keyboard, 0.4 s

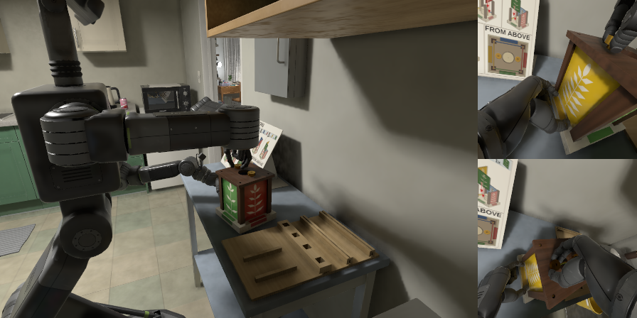R -12 347 884, 0 100 0, 99 0 -14, 21, tips 16 28 124, 24 63 125, 6 65 125, -10 43 56, -22 41 51. L -30 503 915, 44 64 -63, -82 1 -57, 38, tips 17 -10 124, 16 -83 126, 6 -44 73, -10 -40 65, -21 -39 58. Base. Camera 540, -1 35 94, 100 2 0

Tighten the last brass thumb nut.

R> q43 z9 thumb 0 -4 0 index 0 5 0 middle 0 4 0 L> s1 z2
